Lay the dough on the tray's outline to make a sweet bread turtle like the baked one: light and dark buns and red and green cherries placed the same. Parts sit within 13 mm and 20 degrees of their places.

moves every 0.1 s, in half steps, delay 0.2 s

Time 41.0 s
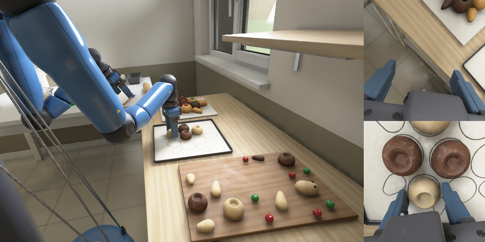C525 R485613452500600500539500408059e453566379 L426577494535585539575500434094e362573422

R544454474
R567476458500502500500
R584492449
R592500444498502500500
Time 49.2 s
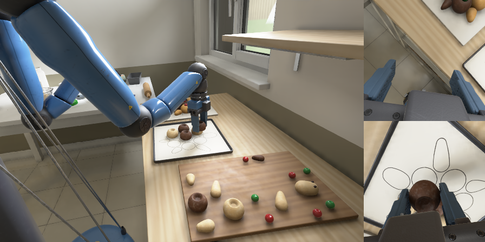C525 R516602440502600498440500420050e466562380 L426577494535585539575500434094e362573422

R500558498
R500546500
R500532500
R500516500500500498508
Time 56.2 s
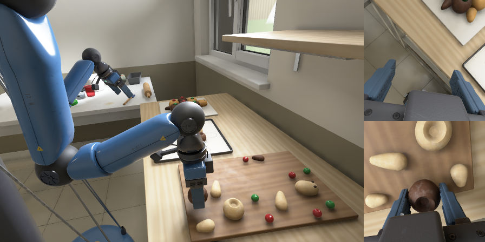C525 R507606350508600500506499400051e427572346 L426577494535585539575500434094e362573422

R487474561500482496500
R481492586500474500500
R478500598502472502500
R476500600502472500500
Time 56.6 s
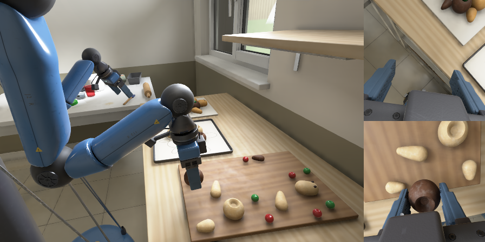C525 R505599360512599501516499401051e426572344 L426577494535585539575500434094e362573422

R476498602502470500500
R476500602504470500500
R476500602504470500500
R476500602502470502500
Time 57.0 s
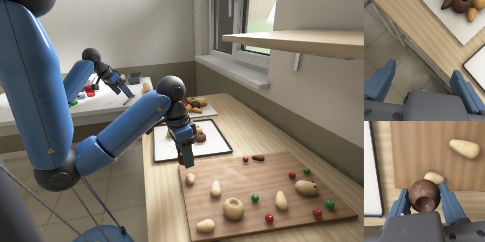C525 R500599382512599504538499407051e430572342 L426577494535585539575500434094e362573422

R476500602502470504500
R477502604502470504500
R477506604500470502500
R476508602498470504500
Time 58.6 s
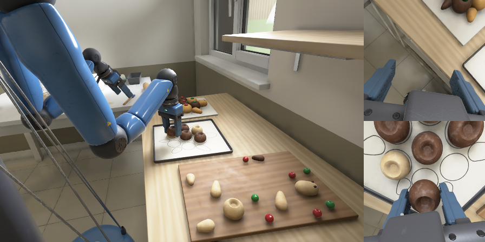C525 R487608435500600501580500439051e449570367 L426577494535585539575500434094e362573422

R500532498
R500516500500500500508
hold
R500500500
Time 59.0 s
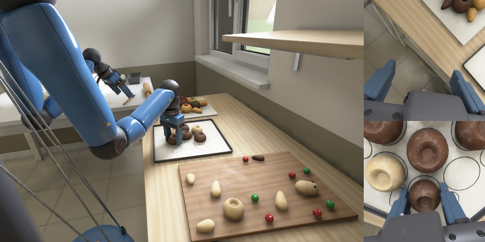C525 R487616435499600500580501439051e449570366 L426577494535585539575500434094e362573422

hold
hold
hold
hold
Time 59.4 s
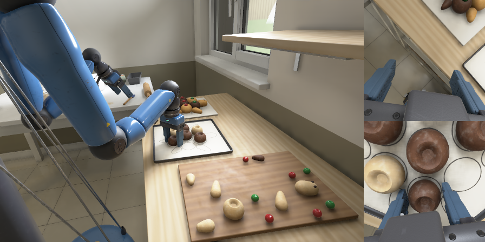C525 R487616435500600500580501439059e449570366 L426577494535585539575500434094e362573422

hold
R500484500502500498500
R500466500504500498500
R500450500506500498500
R502440496508500495507
R510442477508500495500
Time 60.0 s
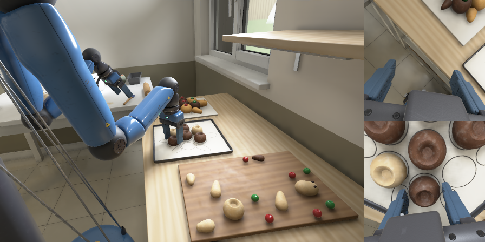C525 R487609435501600503580501439059e449570366 L426577494535585539575500434094e362573422

R520454456506500496500
R532476431506500496500
R541492412503500494500
R542500406
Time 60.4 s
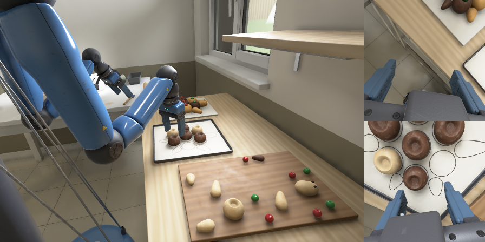C525 R490600429505600508580501440066e448571363 L426577494535585539575500434094e362573422

R542500406498500496500
R544500406496500496500
R544502404496500496500
R544502404496500496500
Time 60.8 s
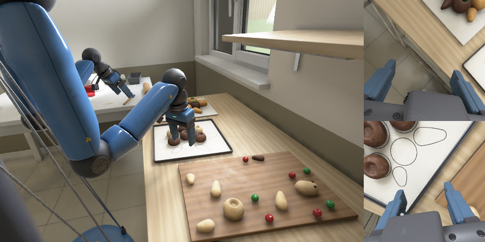C525 R500599408508599509580499440066e444573352 L426577494535585539575500434094e362573422

R546500404496500496500
R544500404496502496500
R544500404494502497500
R544502404494500497500
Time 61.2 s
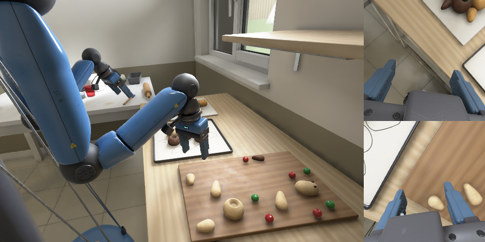C525 R509599387510599507580497440066e440573348 L426577494535585539575500434094e362573422

R546504404494500499500
R546508406494500501500
R544510406494500502500
R542512406494500504500
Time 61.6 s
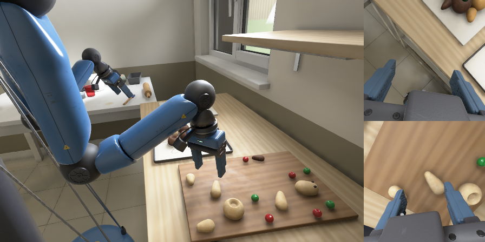C525 R519600366511599504579494439066e440573347 L426577494535585539575500434094e362573422

R541512412494500504500
R533510433496500504500
R520508456496500504500
R510504479
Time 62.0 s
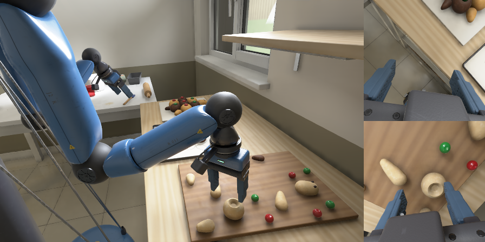C525 R528602347508600501580495440066e448572347 L426577494535585539575500434094e362573422

R503500494
hold
hold
R498522500501500506500
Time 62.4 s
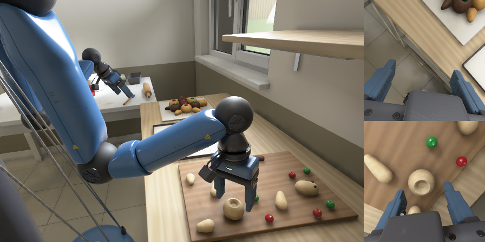C525 R530603342506600500580495440066e451572346 L426577494535585539575500434094e362573422

R496544500501500512500
R496546500
R498536500500500504490
R498524500
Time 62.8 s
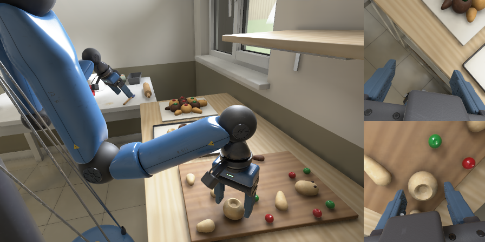C525 R529609342501600500580499440066e452572346 L426577494535585539575500434094e362573422

R500512500
R500506500
hold
hold
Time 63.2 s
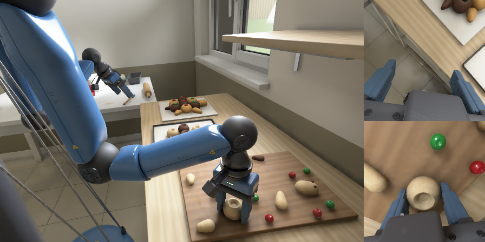C525 R529614342500600500580500440056e451572346 L426577494535585539575500434094e362573422

hold
hold
hold
R500498500500500500497
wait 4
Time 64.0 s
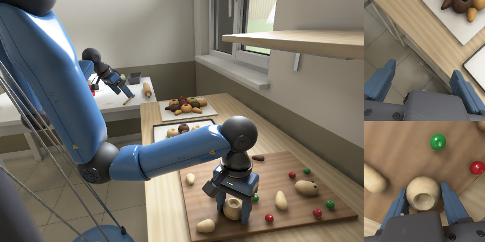C525 R529614343500600500580500440054e451572346 L426577494535585539575500434094e362573422

hold
R500500500500500500497
hold
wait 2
R500484500499500494500
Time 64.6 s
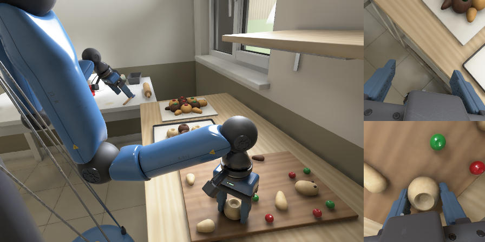C525 R529614342500600500580500440051e451572346 L426577494535585539575500434094e362573422

R500466500499500488500
R498448502499500488500
R495440510499498490500
R491448531499492492500
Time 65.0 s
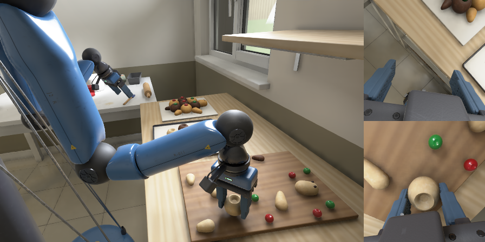C525 R529609343505600500580496440050e450572346 L426577494535585539575500434094e362573422

R485464555501486492500
R478480576501480494500
R471494591502476498500
R470500597502474500500
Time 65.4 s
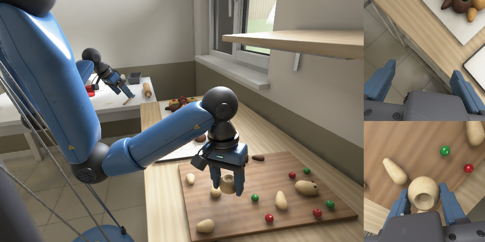C525 R527599351512599501584490446050e447572347 L426577494535585539575500434094e362573422

R470500595502474500500
R470500597502474500500
R472500597502476502500
R472500597502476502500
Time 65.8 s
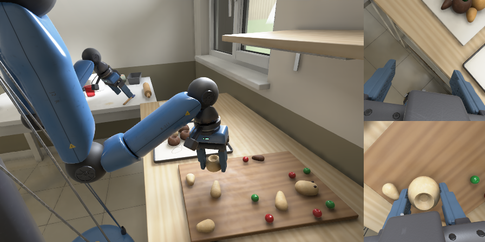C525 R520599373513599503593489464050e443573348 L426577494535585539575500434094e362573422

R472500597502474502500
R470500597502474502500
R470502597500474502500
R470506597498474504500
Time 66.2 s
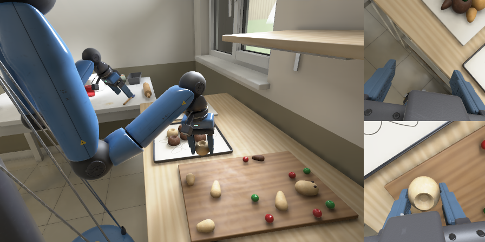C525 R513599394511599506598491482050e445573351 L426577494535585539575500434094e362573422

R472508597497474506500
R472510595497476506500
R473512589497478506500
R479510566497482506500
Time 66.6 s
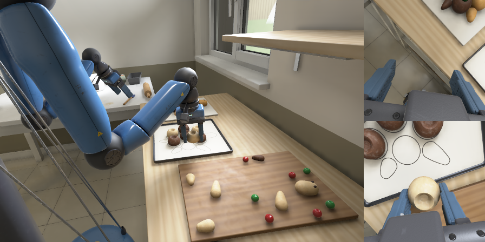C525 R507600415506600505600494502050e450571358 L426577494535585539575500434094e362573422

R488506543496488504500
R494502519
R498500504
hold
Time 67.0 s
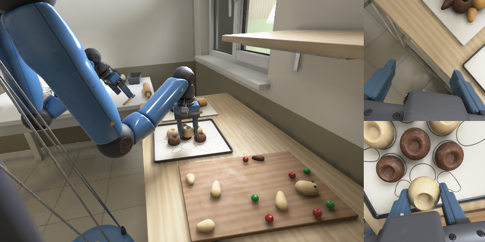C525 R503602428502600502599497513050e454569367 L426577494535585539575500434094e362573422

hold
hold
R500526500498500502500
R500554500494498504500
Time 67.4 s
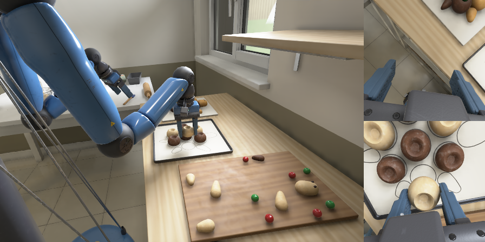C525 R503603428502600503599497513050e454569367 L426577494535585539575500434094e362573422

R500558498
R500546500498500502500
R500530500
R500514500500500500508
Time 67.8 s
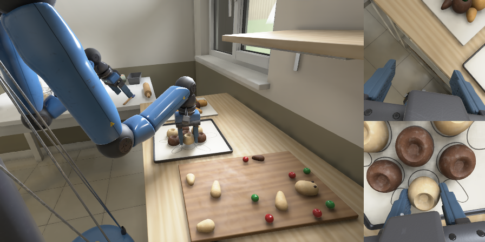C525 R503613428500600500599500514050e454569367 L426577494535585539575500434094e362573422

R500506500
hold
hold
hold
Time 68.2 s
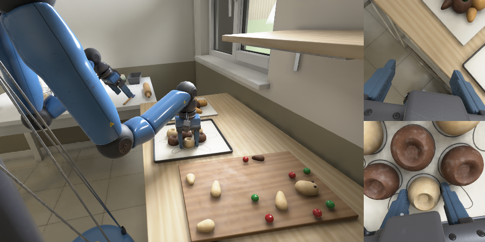C525 R503616428500600500599500514058e454569366 L426577494535585539575500434094e362573422

hold
R500484500
R500466500502500498500
R500448500506500496500
R504440496506504496495
